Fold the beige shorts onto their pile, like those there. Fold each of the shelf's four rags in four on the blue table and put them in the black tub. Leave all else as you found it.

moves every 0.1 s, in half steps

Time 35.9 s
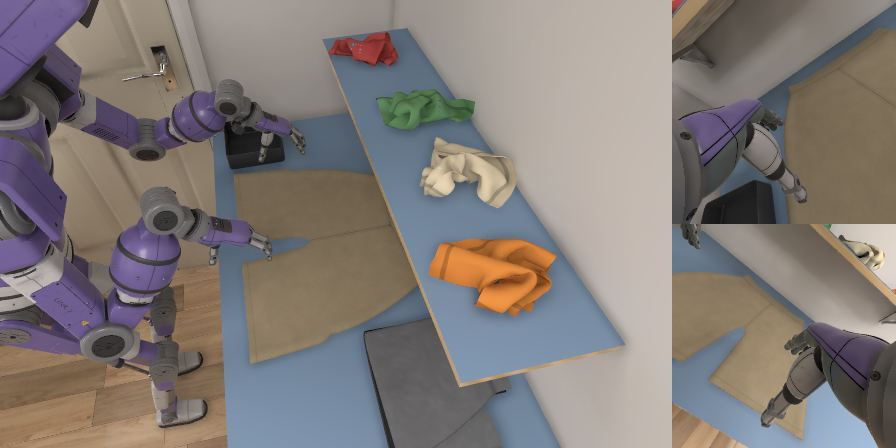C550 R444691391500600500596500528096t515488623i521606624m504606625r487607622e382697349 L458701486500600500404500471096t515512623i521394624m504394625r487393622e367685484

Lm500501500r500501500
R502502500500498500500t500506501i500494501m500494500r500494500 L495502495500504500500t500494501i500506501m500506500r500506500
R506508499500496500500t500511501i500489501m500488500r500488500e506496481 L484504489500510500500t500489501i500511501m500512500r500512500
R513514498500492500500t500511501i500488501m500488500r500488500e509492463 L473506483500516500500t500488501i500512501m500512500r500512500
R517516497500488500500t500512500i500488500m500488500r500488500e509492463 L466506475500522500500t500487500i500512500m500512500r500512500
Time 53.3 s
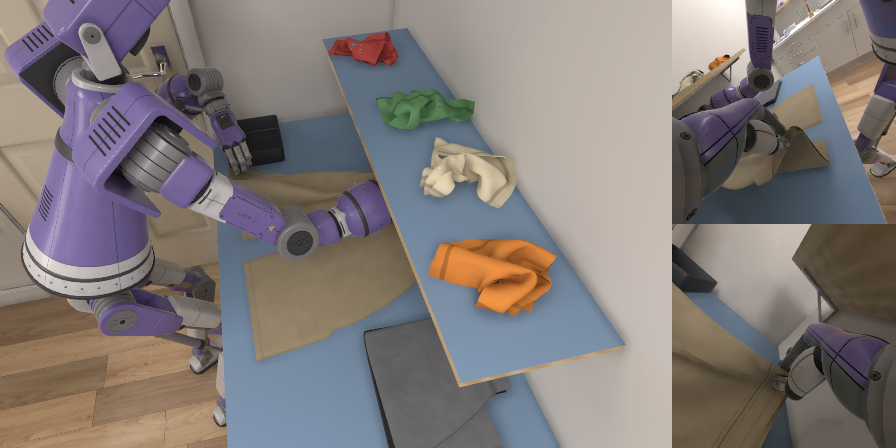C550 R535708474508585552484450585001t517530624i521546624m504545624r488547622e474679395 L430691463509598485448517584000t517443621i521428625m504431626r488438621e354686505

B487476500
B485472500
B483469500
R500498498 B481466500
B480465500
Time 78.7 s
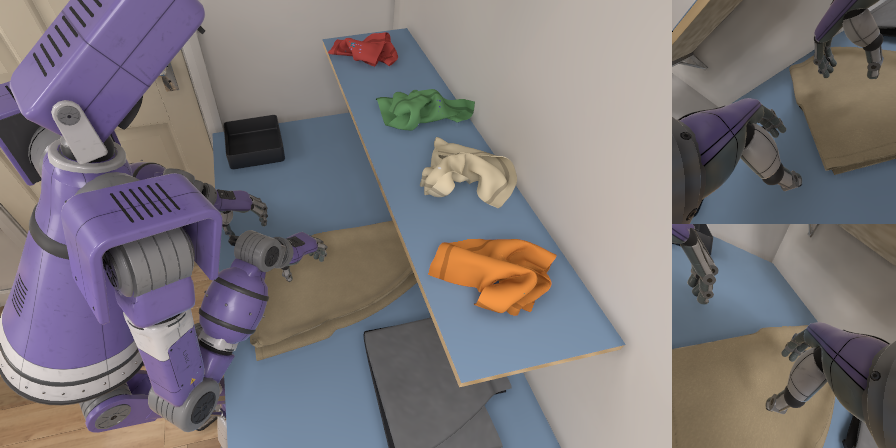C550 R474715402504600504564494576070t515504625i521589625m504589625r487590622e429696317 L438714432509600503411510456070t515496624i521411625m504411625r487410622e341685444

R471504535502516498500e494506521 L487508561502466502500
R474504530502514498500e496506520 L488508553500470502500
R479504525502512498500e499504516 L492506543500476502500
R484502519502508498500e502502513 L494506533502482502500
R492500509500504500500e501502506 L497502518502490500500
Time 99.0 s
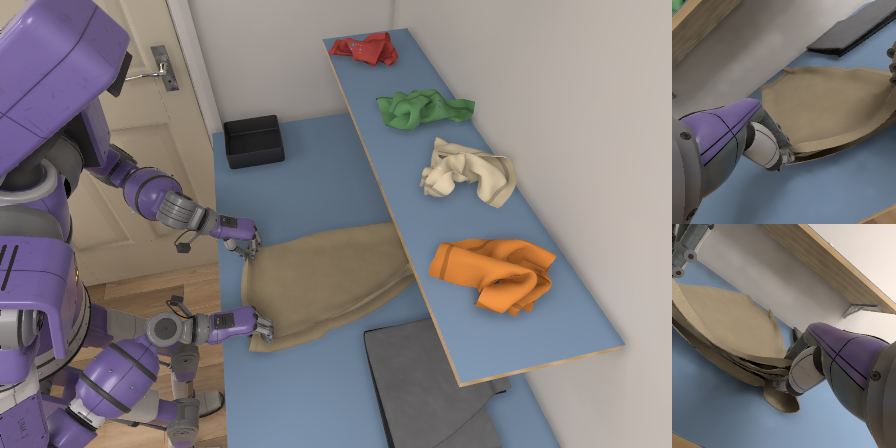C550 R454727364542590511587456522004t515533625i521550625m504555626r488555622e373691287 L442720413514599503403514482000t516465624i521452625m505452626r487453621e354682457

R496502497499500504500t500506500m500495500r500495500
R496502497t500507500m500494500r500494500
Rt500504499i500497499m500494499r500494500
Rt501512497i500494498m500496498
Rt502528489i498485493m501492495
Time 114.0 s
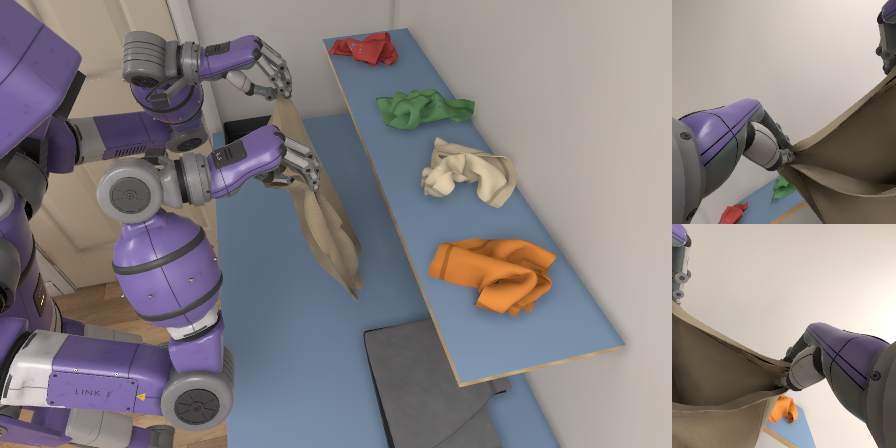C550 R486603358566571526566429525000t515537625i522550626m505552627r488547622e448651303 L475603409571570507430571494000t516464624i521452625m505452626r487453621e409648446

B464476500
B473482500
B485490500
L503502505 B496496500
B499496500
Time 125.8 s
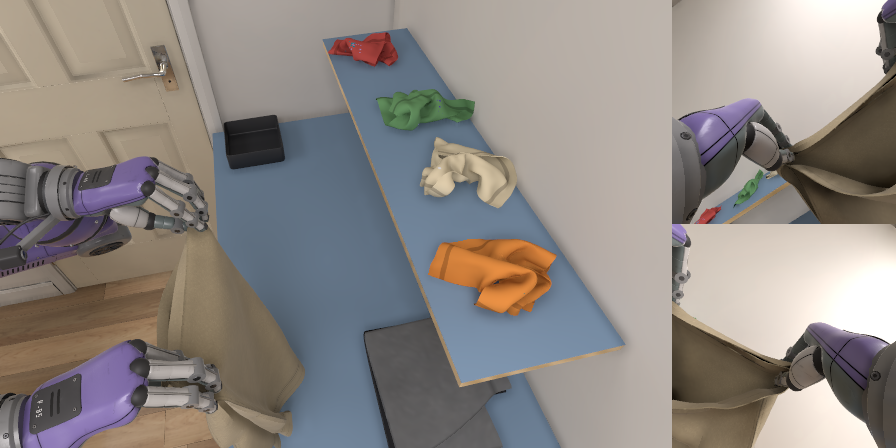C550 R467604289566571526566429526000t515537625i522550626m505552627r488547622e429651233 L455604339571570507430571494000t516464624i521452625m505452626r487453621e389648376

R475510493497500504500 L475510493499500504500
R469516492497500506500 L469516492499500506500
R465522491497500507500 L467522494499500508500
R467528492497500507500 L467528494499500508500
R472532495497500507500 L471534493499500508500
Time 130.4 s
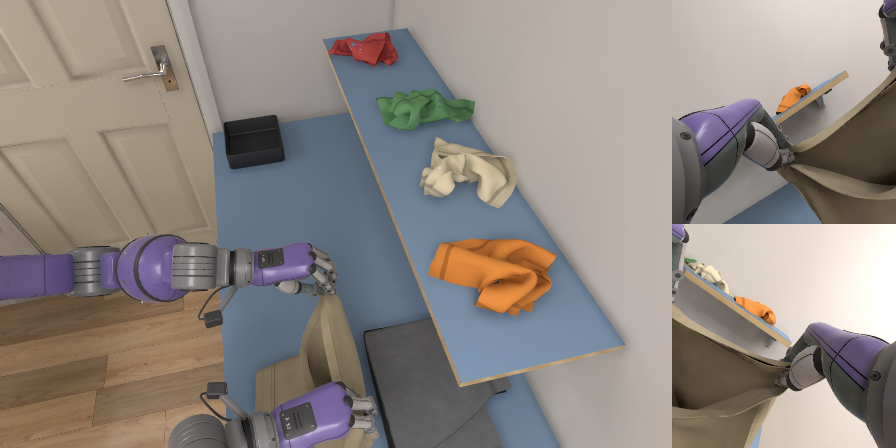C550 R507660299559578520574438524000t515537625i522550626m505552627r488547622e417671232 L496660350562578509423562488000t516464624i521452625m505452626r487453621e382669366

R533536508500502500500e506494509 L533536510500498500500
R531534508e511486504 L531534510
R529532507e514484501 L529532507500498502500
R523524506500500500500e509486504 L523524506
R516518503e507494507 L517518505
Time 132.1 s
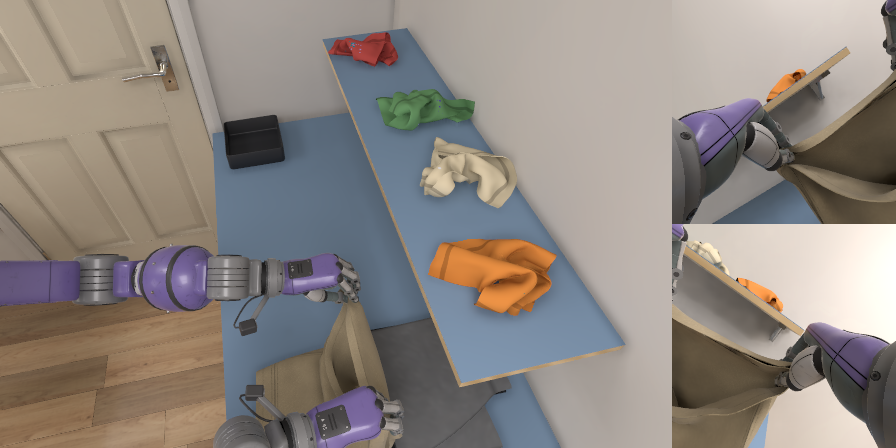C550 R517670301559578519575438524000t515537625i522550626m505552627r488547622e420669234 L505670352561579510422562487000t516464624i521452625m505452626r487453621e387670362

R486500497 L488500498 B507500500
R486500497 L484500497 B507500500
R485500495 L483500495 B508500500
R481500494 L481500494 B509500500
R478500496 L480500496 B511500500
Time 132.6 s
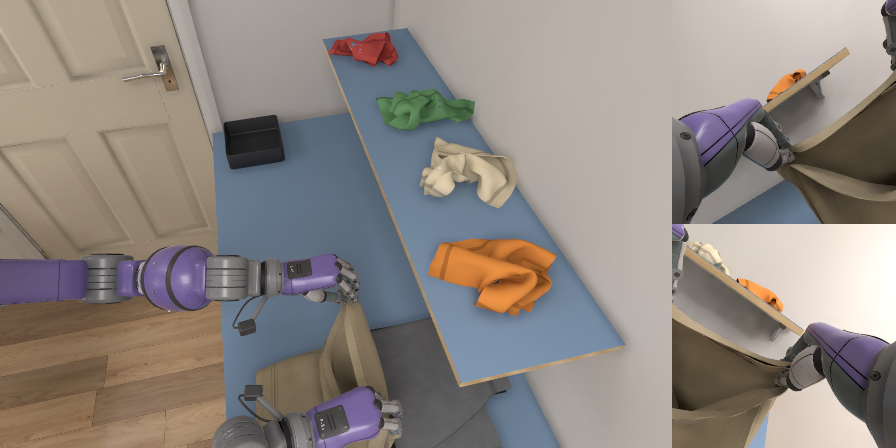C550 R516670301559578519575438524000t515537625i522550626m505552627r488547622e422672233 L504670352561579510422562487000t516464624i521452625m505452626r487453621e388672364

R480500496 L480500496 B511500501
R479500494 L478500496 B512500501
R475500493 L474500495e481506513 B512500500
R474500495 L474500495 B513500500
R472500495 L472502495 B514500500
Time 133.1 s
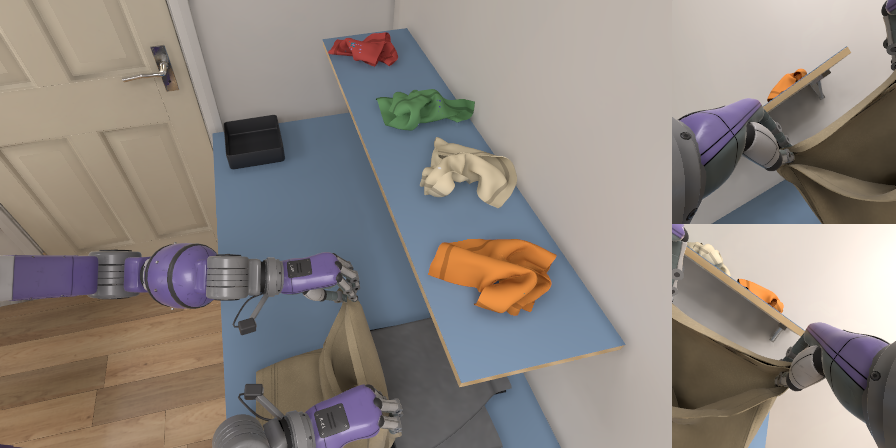C550 R516670302559578519575438524000t515537625i522550626m505552627r488547622e426675232 L504670353561579510422562487000t516464624i521452625m505452626r487453621e389674368

R473500493 L473500493 B514500500
R471500493 L471498493 B515500500
R471500493e490508486 L471500494 B515499500
R471500493e491506484 L471500494 B515499500
R469500492 L469500492 B516500500
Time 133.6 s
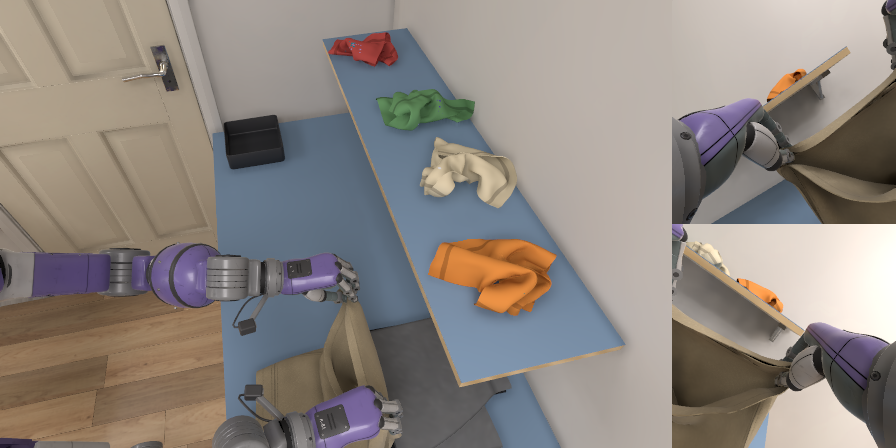C550 R516670301559578519575438524000t515537625i522550626m505552627r488547622e430678229 L504670352561579510422562487000t516464624i521452625m505452626r487453621e392677371

R467500494 L467500492 B517500500
R466500496 L466502496 B517500501
R469500492 L469500494 B517500501
R469500490 L467498492 B517500500
R465500491 L465500491 B517500500
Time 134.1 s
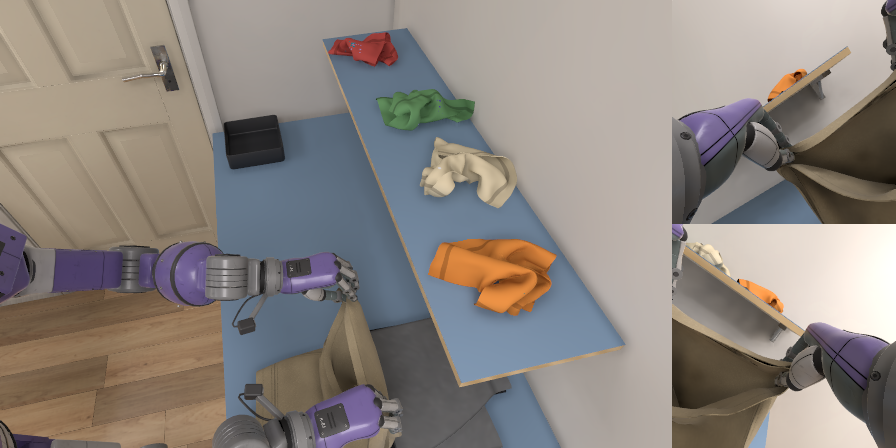C550 R516670302559578519575438524000t515537625i522550626m505552627r488547622e435681228 L504670352561579510423562487000t516464624i521452625m505452626r487453621e394680375

R467500494 L467500494 B517500500
R467500494 L467500494 B517499500
R467500492 L469500492e478502510 B517499500
R465500491 L467500492 B517500500
R469500494e490504488 L469502494 B516500500
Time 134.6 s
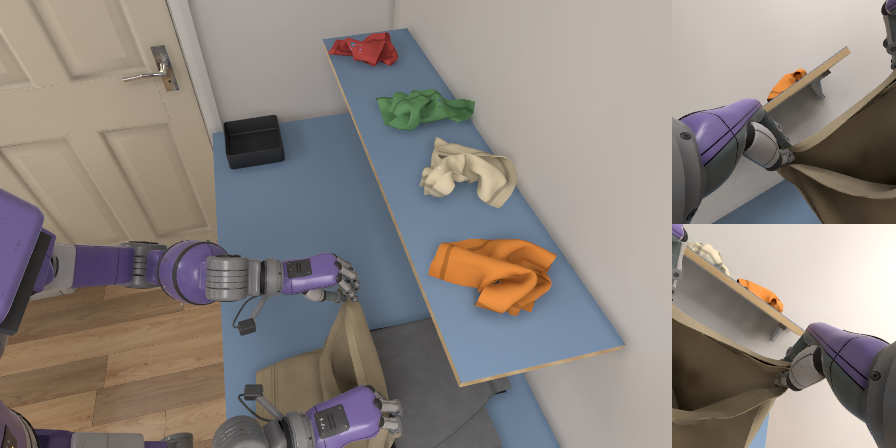C550 R516670302559578519575438524000t515537625i522550626m505552627r488547622e439684227 L504670352561579510422562487000t516464624i521452625m505452626r487453621e397681378

R469500494 L467500494 B516500501
R469500492 L467500492 B516500501
R469500492 L471498493 B516500500
R471500493 L472500495 B516500500
R471498494 L471500494 B515500500
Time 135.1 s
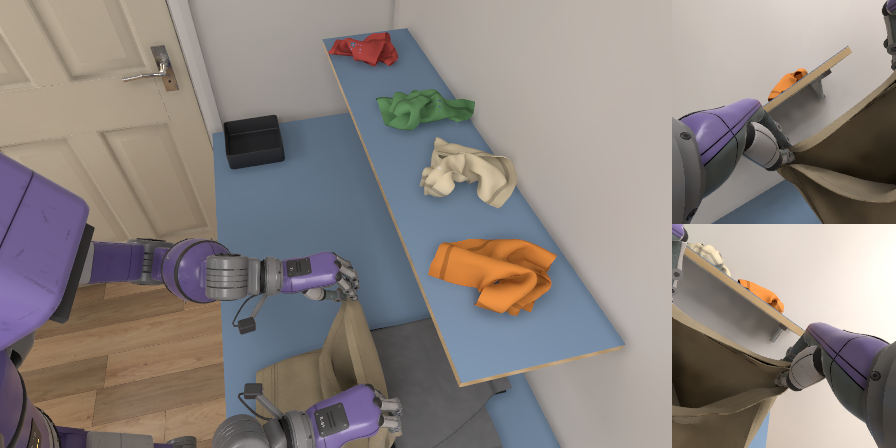C550 R516670302559578519575438524000t515537625i522550626m505552627r488547622e444686227 L504670353561579510422562487000t516464624i521452625m505452626r487453621e399683381

R472500495 L473500493 B514500500
R473500493 L473498493 B513499500
R475500493 L474500495 B513499500
R477500494 L476500496 B512500500
R478500496 L476500496 B512500500
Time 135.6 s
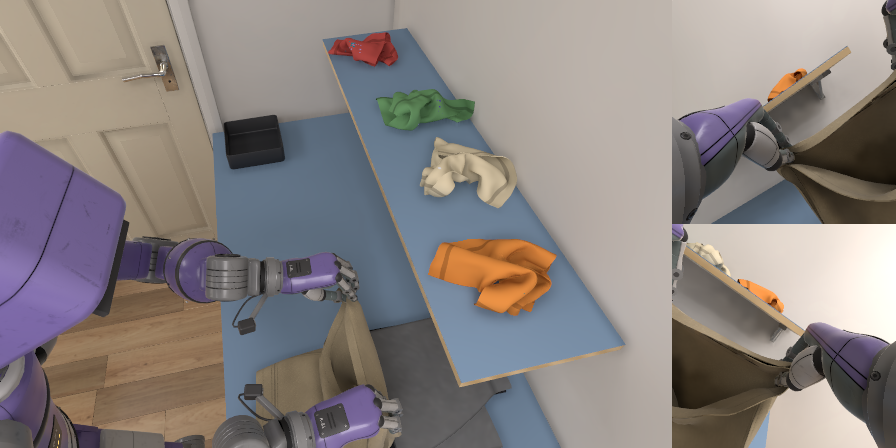C550 R516670302559579519575438524000t515537625i522550626m505552627r488547622e447688226 L504670353561579510422562487000t516464624i521452625m505452626r487453621e401684383

R478500496 L478500496 B511500500
R481500494e495500493 L481500494 B510500500
R483500495e497500493 L483500495 B509500500
R484500497e494502497 L484500497 B508500501
R484498497 L486498497 B507500501
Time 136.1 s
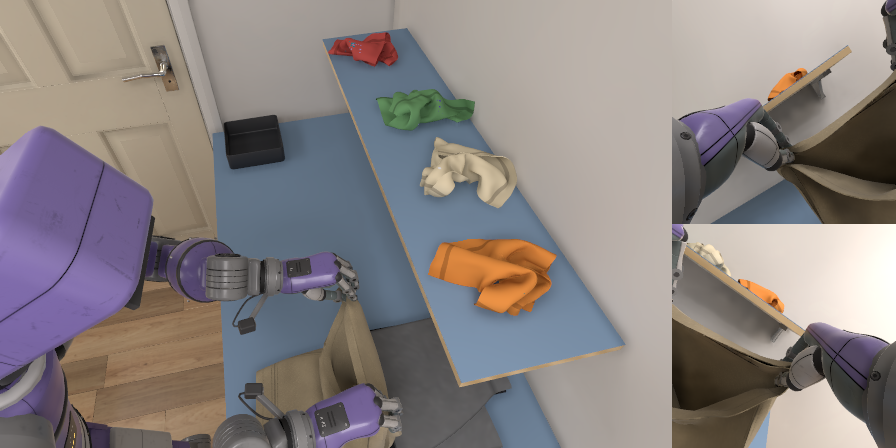C550 R516670302559578519575438524000t515537625i522550626m505552627r488547622e450689226 L504670353561579510422562486000t516464624i521452625m505452626r487453621e402684384

R488498498 L488500498 B506500500
R490500498 L488500498 B505500500
R490500498 L490500498 B505500500
R492500499 L494500499e497496506 B504500500
L496500499
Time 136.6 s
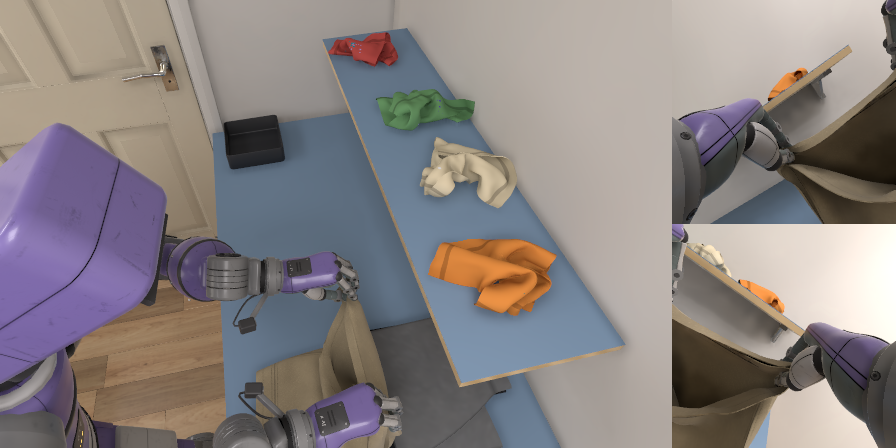C550 R516670302559579519575438524000t515537625i522550626m505552627r488547622e452689226 L504670353561579510422562486000t516464624i521452625m505452626r487453621e403684385

R498500498
hold
R498500500 L498498500
hold
R500500500 L500500500
hold
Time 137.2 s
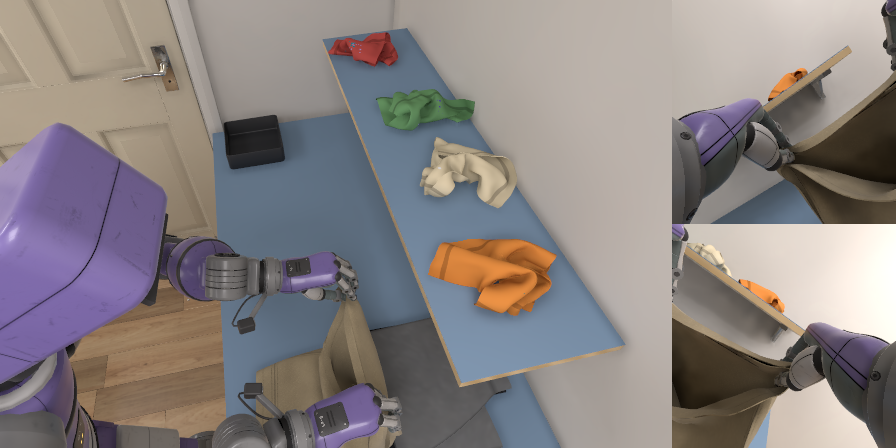C550 R516670302559579519575438524000t515537625i522550626m505552627r488547622e451689226 L504670353561579510422562486000t516464624i521452625m505452626r487453621e403684386

hold
hold
R508508501 L508506501
R516516503 L516514503
R524524504 L524522504
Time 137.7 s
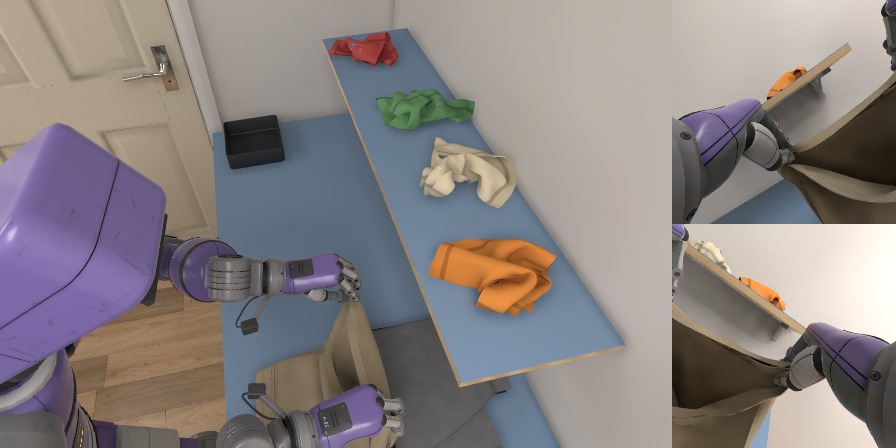C550 R518672303559579519575438524000t515537625i522550626m505552627r488547622e451689226 L505672353561579510422562486000t516464624i521452625m505452626r487453621e403684385

R529528506 L529528507
R533532506500502500500 L535532509
R537534507 L537536507
R539534509 L537536507500498500500
R539534509 L537534507
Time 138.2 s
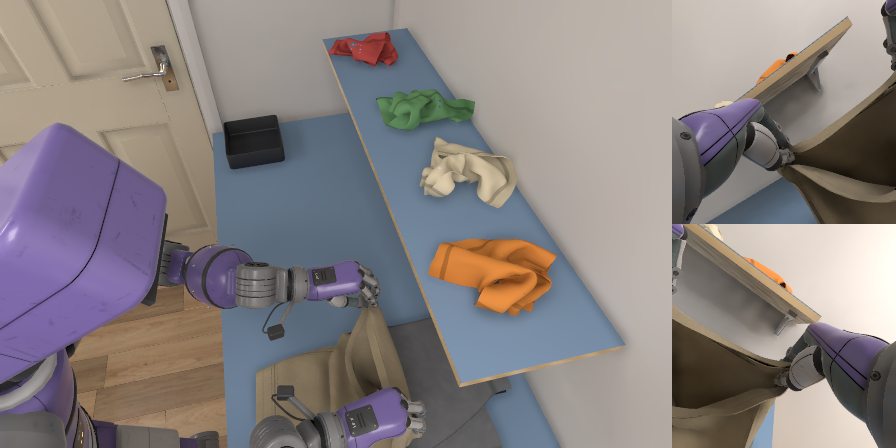C550 R527681305559579518575438524000t515537625i522550626m505552627r488547622e451689227 L515681355560579511422561486000t516464624i521452625m505452626r487453621e406686382

R539534507500502500500 L539534507
R539534507e511496508 L541534508
R537534507e513496507 L539534507
R539534507e512498512 L539534509
R539534509500502502500e513498517 L539534509500498502500
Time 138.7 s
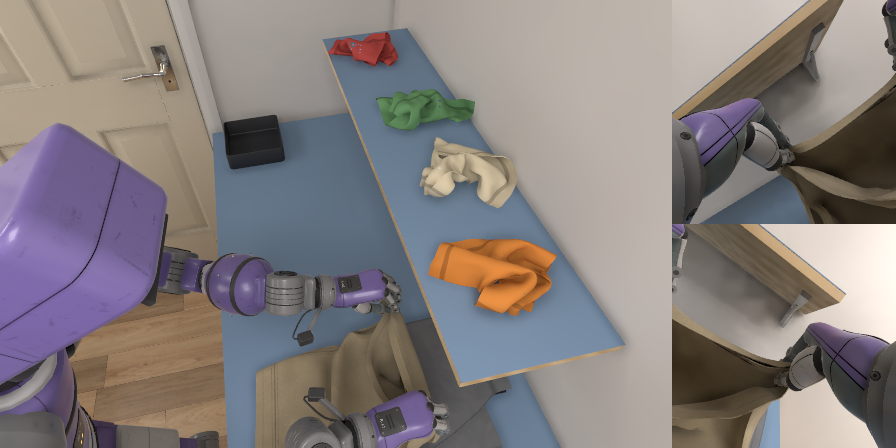C550 R538691307559579517576439523000t515537625i522550626m505552627r488547622e454689230 L526691357560579511422561486000t516464624i521452625m505452626r487453621e411688378

R541532510499502504500 L539532509
R541534508 L541534508499500504500
R541532508499500504500 L541532508499500504500
R539532509499500504500 L541530510499498504500e532494492
R541532508499502504500 L541532510e534492492
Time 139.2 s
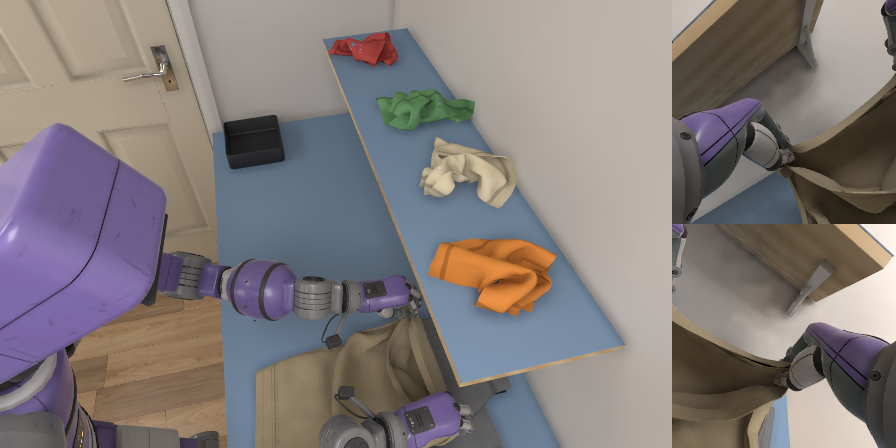C550 R549700309556581516578442523000t515537625i522550626m505552627r488547622e459687236 L537700360558581511420559484000t516464624i521452625m505452626r487453621e420687375

R541530508 L541532510499500504500e535494488
R543530510499500504500 L543532508499500504500e535494484
R543530510499500506500 L543530508499498504500
R543528508499502506500 L543528508499498506500
R543530508499502508500 L543530510498498510500
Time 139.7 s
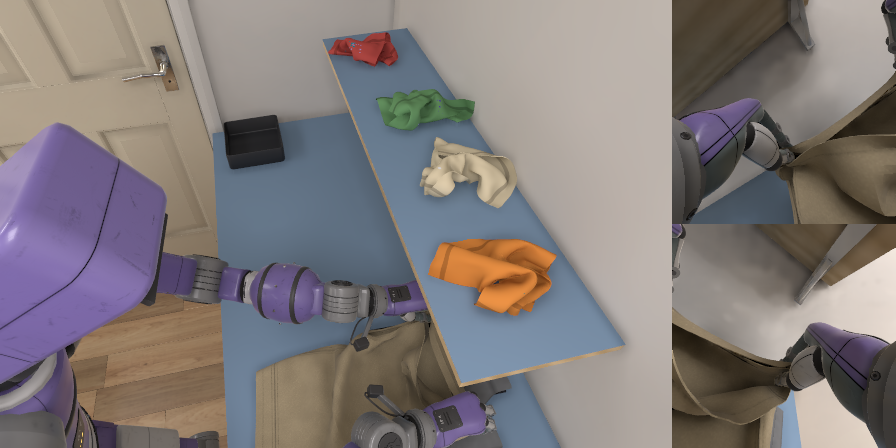C550 R561708312553584515581445522000t515537625i522550626m505552627r488547622e465684243 L549708362554584511418555483000t516464624i521452625m505452626r487453621e430685371

R545530510498502512500 L545530510498498512500
R545528510496502511500 L545528510498498512500
R545526508496502511500 L547526509498498512500
R541524508498502512500 L543524508496496511500
R539522507498502510500 L539522507498496510500
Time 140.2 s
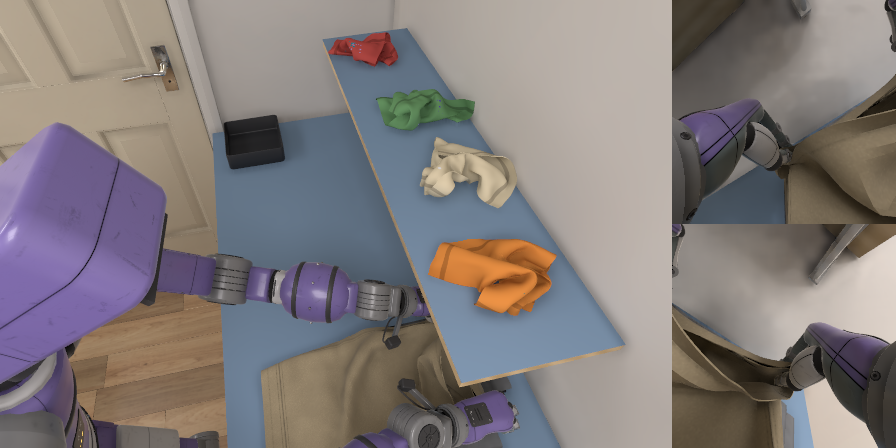C550 R573716314543589511587455522000t515537625i522550626m505552627r488547622e474676254 L561716364544589510413545480000t516464624i521452625m505452626r487453621e445677366

R531518506497502507500 L531518506499498508500
R524512504497502506500 L522512504499500506500
R511506504 L512504502
L504502501
hold
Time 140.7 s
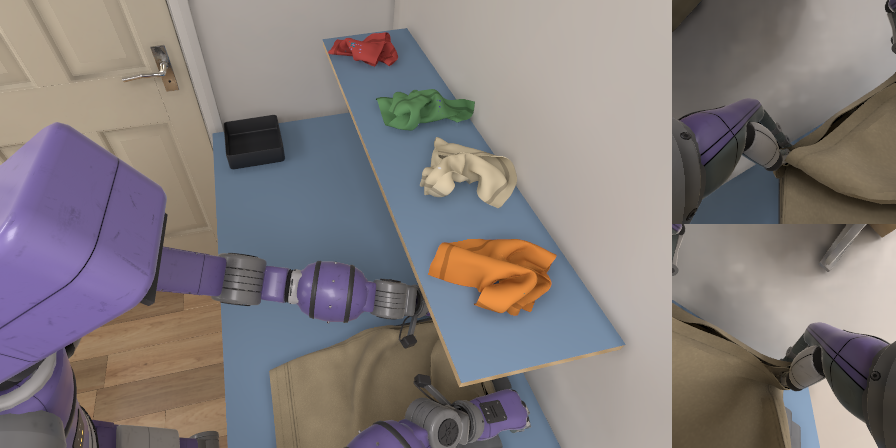C550 R578719315540591509589459522000t515537625i522550626m505552627r488547622e478671261 L566719365540591509411541479000t516464624i521452625m505452626r487453621e452672363

hold
hold
hold
hold
R502502500
hold
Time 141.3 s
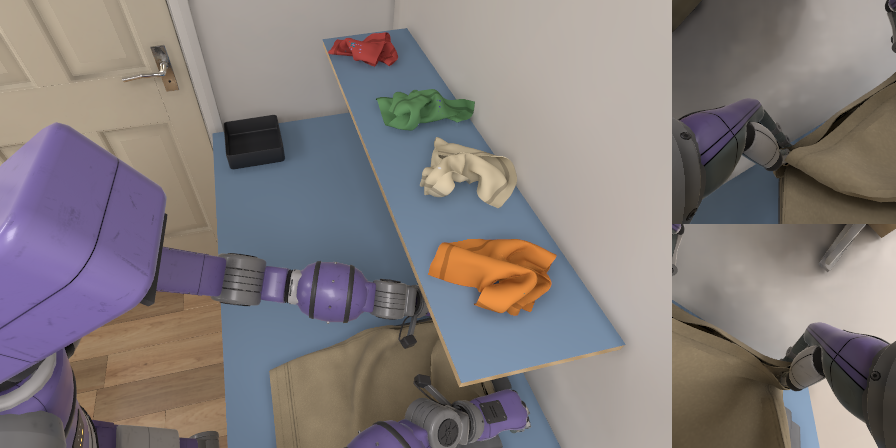C550 R578720315540591509589459522000t515537625i522550626m505552627r488547622e478671261 L566719365540591509411541479000t516464624i521452625m505452626r487453621e451672363

hold
hold
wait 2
R504498501499500508500 L504498501499498508500
R506496501497500514500 L506496503495500513500
R504498501498500512500 L506496501496500509500
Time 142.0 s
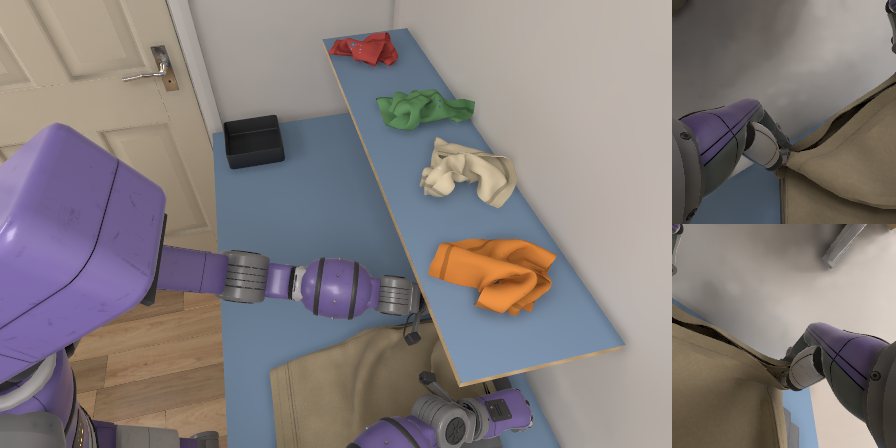C550 R578719315534594508591465522000t515537625i522550626m505552627r488547622e480668262 L566719366534594508409535478000t516464624i521452625m505452626r487453621e454670363

R502500500 L502500502499500504500
hold
hold
hold
Rt505539479i496477488m500487492r500502500 Lt504465482i497520490m500510494r500498501
Rt503520491i499496498m499499496r499510501 Lt501482492i499504497m499498497r500491501
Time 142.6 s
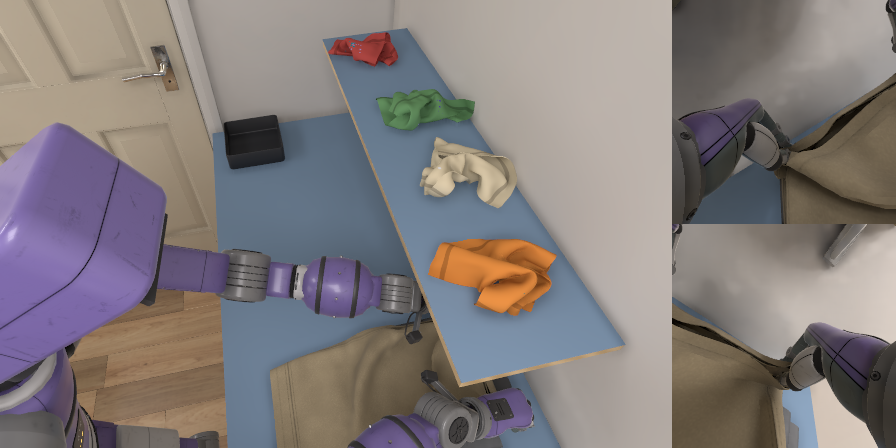C550 R578719315533594508591466522000t515537625i522551626m505553627r488548622e481667263 L566719366534594508409535478000t516464624i521452625m506451626r487452622e454669363

Rt501496498i499512500m499511498r500515500 Lt499504500i500486501m498485500r499479502
Rt500486499i499518499m499515499r500516500 Lt499512500i500480501m499482500r500484500
Rt500483500i499517498m500516500 Lt499516501i500480500m499481500r501491499
Rt500487501i500511500m500509501r500509499 Li500489500m500490500r501494499
Rt500496500i500503500m500503500 Lt500504500i500497499m499497500
